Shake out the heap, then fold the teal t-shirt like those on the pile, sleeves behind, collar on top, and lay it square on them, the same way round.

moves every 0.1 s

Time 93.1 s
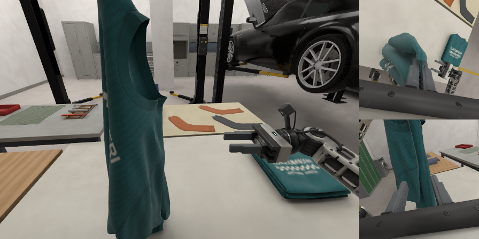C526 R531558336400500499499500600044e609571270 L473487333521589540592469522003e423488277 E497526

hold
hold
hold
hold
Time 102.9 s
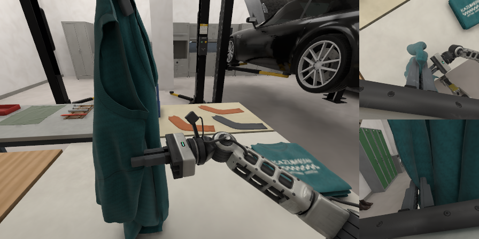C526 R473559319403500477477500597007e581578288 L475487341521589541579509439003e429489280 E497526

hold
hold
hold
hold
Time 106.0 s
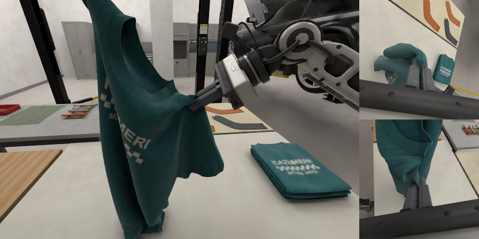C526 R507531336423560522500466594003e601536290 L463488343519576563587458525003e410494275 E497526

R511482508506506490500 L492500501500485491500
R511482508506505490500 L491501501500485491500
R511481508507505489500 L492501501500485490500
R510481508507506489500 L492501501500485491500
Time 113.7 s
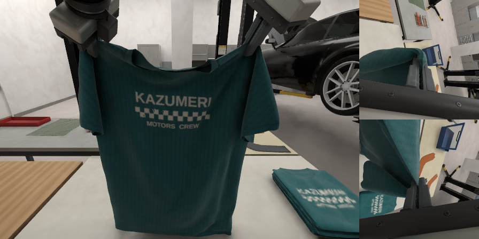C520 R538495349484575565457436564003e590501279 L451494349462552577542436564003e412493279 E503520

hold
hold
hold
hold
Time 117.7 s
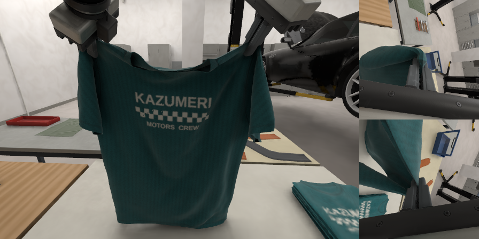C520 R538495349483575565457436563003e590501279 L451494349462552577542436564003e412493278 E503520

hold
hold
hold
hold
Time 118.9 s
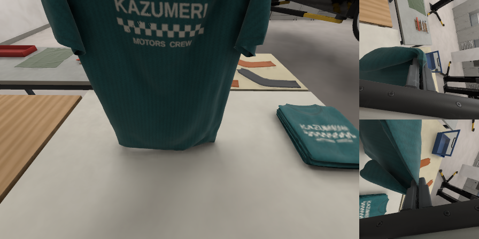C545 R533484354481575564454436561003e587491287 L445484351458552575539436566003e409483278 E500545

hold
hold
hold
hold
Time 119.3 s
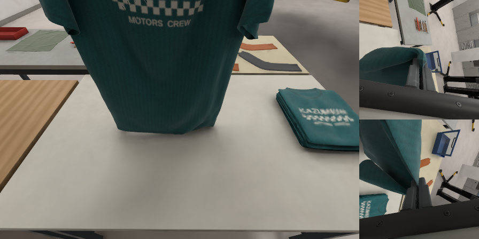C548 R532483355480575564454436561003e587490288 L445483351458552575539436566003e409482278 E500548

hold
hold
hold
hold
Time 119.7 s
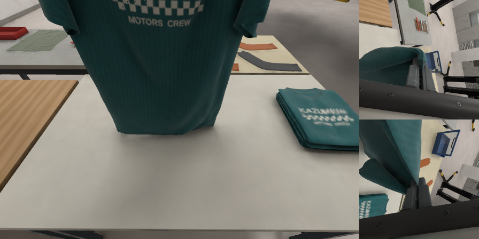C548 R532483355480575564454436561003e587490288 L445483351458552575539436566003e409482278 E500548

hold
hold
hold
hold
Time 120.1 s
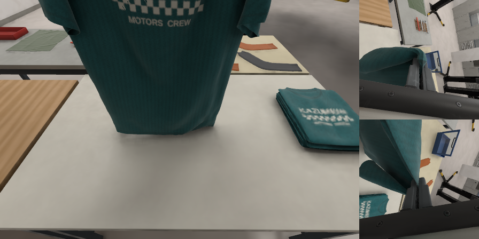C548 R532483355480575564454436561003e587490288 L445483351458552575539436566003e409482278 E500548

hold
hold
hold
hold
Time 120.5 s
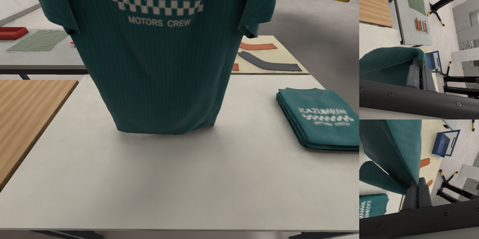C548 R532483355480575564454436561003e587490288 L445483351458552575539436566003e409482278 E500548

hold
hold
hold
hold
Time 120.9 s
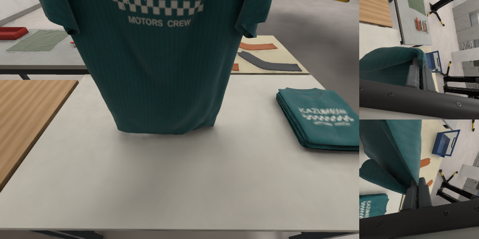C548 R532483355480575564454436561003e587490288 L445483351458552575539436566003e409482278 E500548

hold
hold
hold
hold
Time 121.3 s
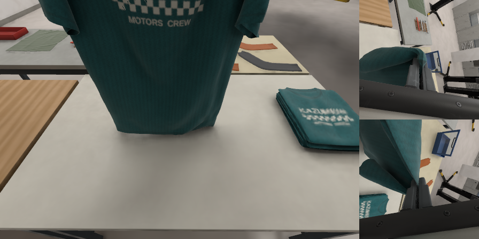C548 R532483355480575564454436561003e587490288 L445483351458552575539436566003e409482278 E500548

hold
hold
hold
hold
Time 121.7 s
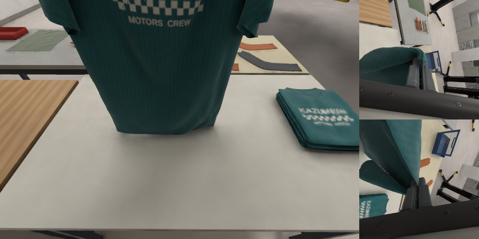C548 R532483355480575564454436561003e587490288 L445483351458552575539436566003e409482278 E500548

hold
hold
hold
hold
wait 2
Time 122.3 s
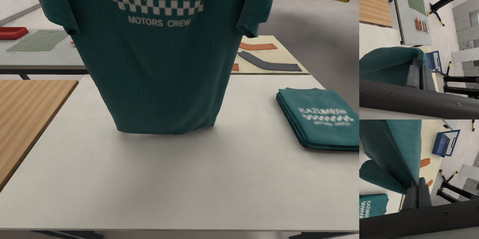C548 R532483355480575564454436561003e587490288 L445483351458552575539436566003e409482278 E500548

hold
hold
hold
hold
R508500477504506503500 L506499485504502496500
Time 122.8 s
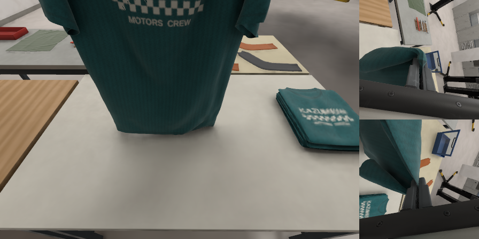C548 R532483355480575564454436561003e587490288 L445483351458552575539436566003e409482278 E500548

R517501453508512506500 L513497468507504491500
R522499433510510506500 L517496446508504491500e482495478
R521498425509504503500 L517497431507505494500e484491473
R518499435508501500500 L514499436505505496500e487493477
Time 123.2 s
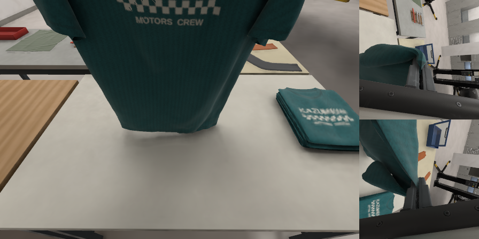C548 R540483329484563576467424556003e604493277 L451482330469547583535425556003e402480270 E500548

R514499455507500499500 L511500455504505496500
R509499509507500500500 L508501510505504497500
R503499569509500500500 L504500570508504497500e503514521
R500502611512500500500 L502502612511504498500e509520532
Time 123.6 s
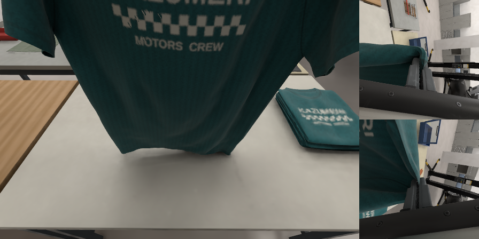C548 R544482332484554583466418547002e608497276 L455481333477541588534418547003e401482272 E500548

R500502626515500500500 L501503625514504499500e518522538
R501500618517500500500 L501501618515504499500e525522539
R502499601518500499500 L501500601516504500500e527521535
R501499589517500499500 L501500589516504500500e530521532
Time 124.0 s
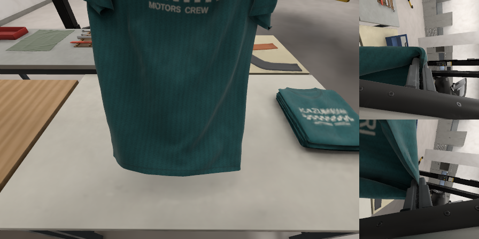C548 R544483381484536592466410529003e597504289 L455482381481524595534410529003e411491287 E500548

R500499580516500500500 L500500580515503500500e535520530
R500500567514500500500 L500500567513502500500e537518525
R500500555512500500500 L501500554512501500500e539518521
R500500541510500500500 L501500541510500500500e538516517
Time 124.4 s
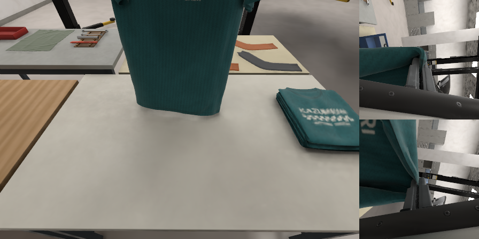C548 R544484411484518597466407511002e580507299 L456483411484506599534407511003e427499298 E500548

R500502523 L500503524
R501514508499500500500 L500514508499500501500
R500538497491500500500 L499538497491500501500
R500570490483500500500 L499570490483500500500e478514500
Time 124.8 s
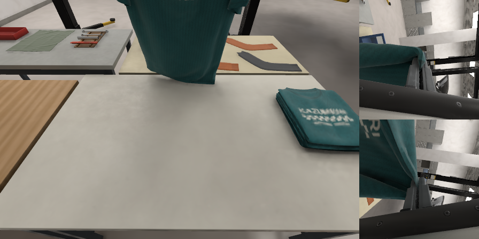C548 R544492417484519597466407513002e576510301 L456491417484507598535407513003e431504301 E500548

R500604479474500500500 L499605480475498500500e472522499
R500628467469500501500 L499629468470497502500e474529501
R500644452466500500500 L499643453468496503500e476535500
R500649439466500500500 L498649439468494503500e482538500
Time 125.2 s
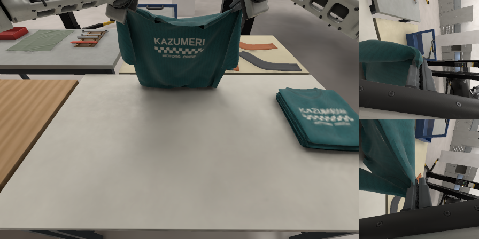C548 R544544403484557581466420550002e590527298 L455543404480545587535420549003e420515301 E500548

R499638430469500500500 L497638431471494504500e485539498
R499620426473500500500 L497619428476495505500
R500597427478500500500 L498597428480496505500e495533498
R500578430482500500500e518522480 L499579431483497504500e496526497
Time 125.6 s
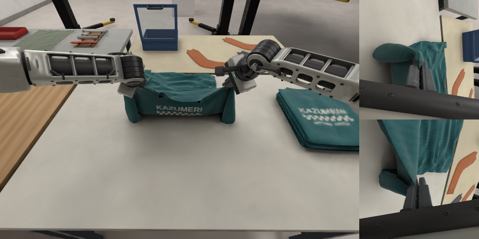C548 R544596372484584553466445577003e601544289 L454595373470571564535446576003e415531300 E500548

R500562433486500501500e517516480 L499562434487498502500e493524495
R499551435490500501500 L499551435491499501500e486533488
R499540437493500500500 L500541437493500500500e482543481
R499530444495500500500 L500531444495500500500e483545477
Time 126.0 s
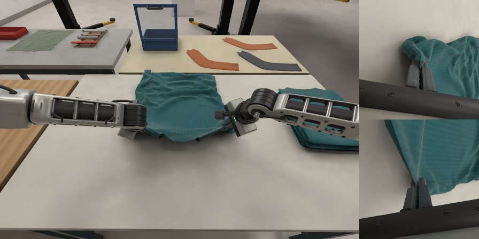C548 R544619344484591539466458584003e608550280 L454618345468579552535458584003e409546295 E500548

R500517466497500500500 L499517467e490528484
hold
R500501500 L501500500
L501500500
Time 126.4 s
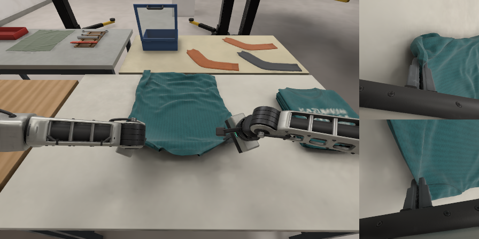C548 R544623335484592537466460585003e610552276 L454622336468580551535460585003e406553290 E500548

hold
R500500500499500500500
hold
hold
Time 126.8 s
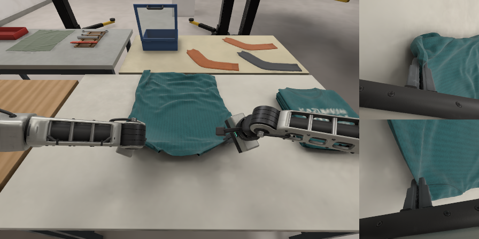C548 R544623335484592536467460586003e610552277 L454622336468580551535460585003e406553291 E500548

hold
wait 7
R500501498 L500501498499500500500
R500505486499500499500 L500506486498501499500e494510491
R501510473498500499500 L500511473496502497500e489516484
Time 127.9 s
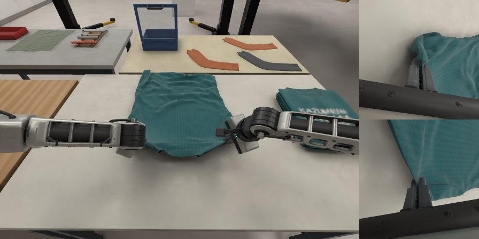C548 R544624333484592536466461586003e611552276 L454623334469581550535461585003e406555289 E500548

R501512467498500499500 L500513466496503497500e487519480
R501511467498501499500 L501511467496503497500e488515482
R500510467497501499500 L501510467496502497500e489512483
R500509467497500498500 L501509467496502497500e489513481
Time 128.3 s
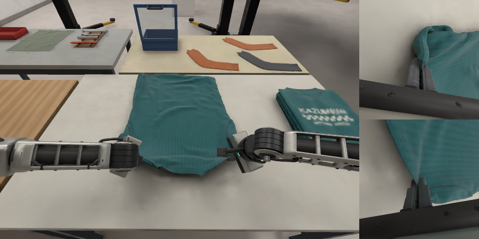C548 R544629318486593533466464587003e614554271 L454628320475585546537464586003e400561281 E500548

R500508467498500498500 L501508466496502497500
R501507467498501498500 L500507467496502498500
R501506468498501499500 L500506467496502498500
R500505468498501499500 L500506467496502498500e493510482
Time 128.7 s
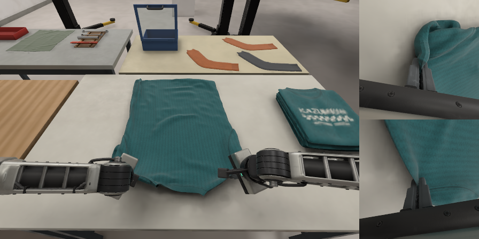C548 R544632304488594531466467588003e615556266 L455631305480588542538467586003e396565274 E500548

R501505467498501498500 L500505468496502499500e493511482
R500504467498500498500 L501505467496502499500
R500503468498500498500 L501504467496502499500e493509482
R500502470498501498500 L500502470496502498500e494508481
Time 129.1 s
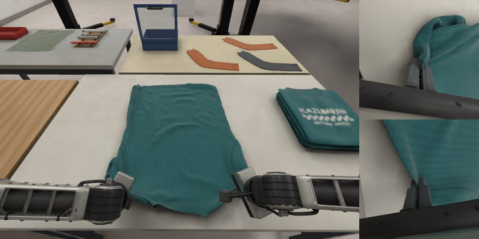C548 R544634290491595529466470589003e617558262 L455633291483591538540471587003e394569266 E500548

R500501481 L500501481e496504489
R500501494499500500500
hold
hold
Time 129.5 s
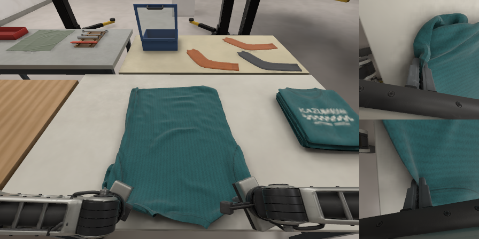C548 R544634285492596527466472590003e617559261 L455633286484592537541472587003e392570264 E500548

hold
hold
E500505
E500522
E500542
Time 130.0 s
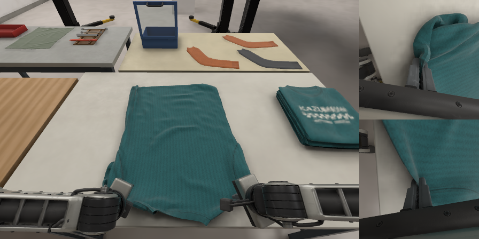C549 R544633286492596527466471590003e617558261 L455633287484592537541472587003e393570264 E500549

E500550
E500539
hold
hold
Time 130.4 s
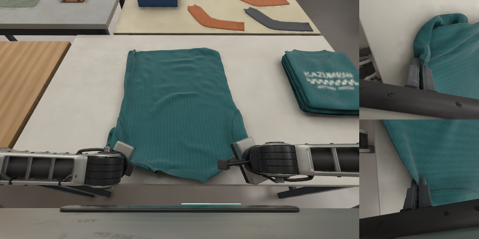C560 R545630289492596527466471590003e617555264 L455629290485592537541472587003e393566267 E500559

hold
hold
hold
hold
R501502493495501498500 L500502494496503499500
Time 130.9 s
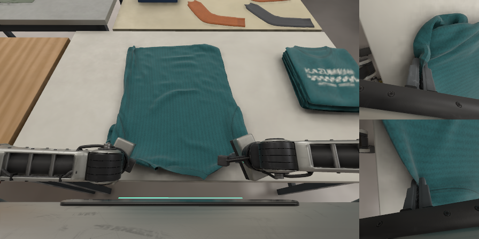C560 R545630288492596527466472590003e617555264 L455629290485592536541473587003e393566267 E500560

R502503486491501496500 L500504487492505499500
R501503485493501497500 L500503485493503499500
R500502486497500499520 L500503487497501499519
R500502491 L500502492
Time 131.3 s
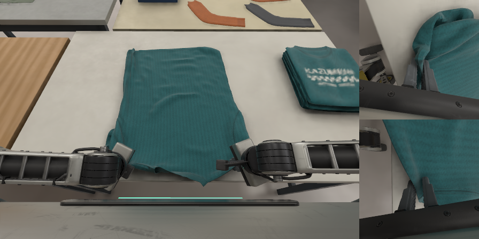C560 R545631282495598519466481592023e616556265 L455631284488595530545478587022e391565266 E500560

hold
hold
R500500500500500500504 L500500500500500500504
R500499499 L500499499
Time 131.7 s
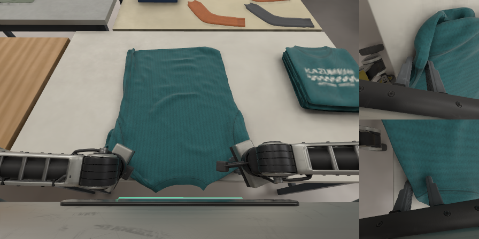C560 R545631282495598519466481592027e616556265 L455630284488595530545478587026e391566265 E500560

R500497498 L499498498
R500490497 L500490498
R501483498500500500508 L499483498500500500508
R508480500 L492480500
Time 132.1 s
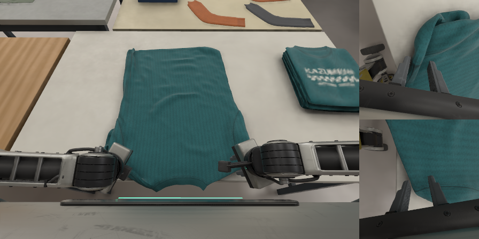C560 R545626281495598519466481592035e617555264 L455625283488595530545478587034e390565265 E500560

R516480503500499500506 L484481502499501500506
R523481508499494499500 L478482508498506501500e478470493
R526483512498487498505 L475483513497512501505e476462490
R519488512498483498500 L481488512495515501500e481468491
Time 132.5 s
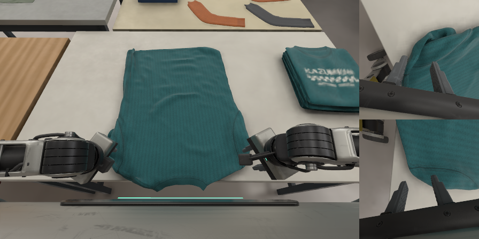C560 R555618285495598517454483587046e624544258 L445618287490596528555482582045e381553262 E500560

R509493510498482498505 L491494509495516501505
R504496509498482498500 L496496509495516501500
R504496508498482497505 L497496509495517501505
R504496508498482497500 L497496508495517501500
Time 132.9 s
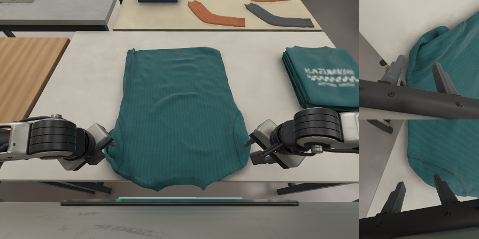C560 R557616289494599512432487572056e625540258 L443616290495597522574489566055e378546261 E500560

R503496508498482498505 L497496508495516501505
R503496508498482498500 L496496508495516501500
R504496508498482497500 L496496507495517500500
R504496508498482497500 L497496507495517500500
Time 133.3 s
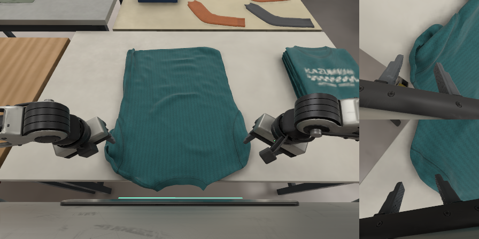C560 R559614292495600507414492551061e625538260 L441614294499599515588493547060e377542260 E500560

R504495509498483498500 L497496508495517501500
R504496508498483498500 L496496508495517502500
R504496508498482497500e498495508 L496496508495516501500
R504496508498482497500e497495509 L496496508495516501500
